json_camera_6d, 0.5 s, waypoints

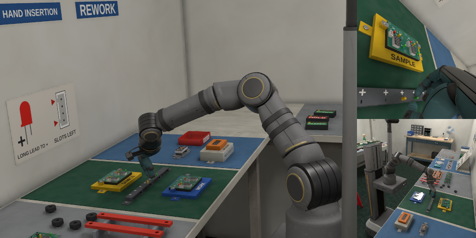R -88 178 1433, 22 93 30, -38 -20 90, 5, tips 14 27 91, 15 52 92, 5 37 62. Camera 527, -7 -97 -23
{"arm": {"position": [-0.088, 0.178, 1.433], "rotation": [-0.898, 0.313, -0.308, -0.380, -0.202, 0.903], "gripper": 0.005, "thumb": [0.014, 0.027, 0.091], "index": [0.015, 0.052, 0.092], "middle": [0.005, 0.037, 0.062]}}

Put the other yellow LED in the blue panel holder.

{"arm": {"position": [-0.091, 0.199, 1.441], "rotation": [-0.930, 0.296, -0.218, -0.287, -0.212, 0.934], "gripper": 0.004, "thumb": [0.015, 0.027, 0.091], "index": [0.015, 0.051, 0.092], "middle": [0.005, 0.037, 0.062]}}
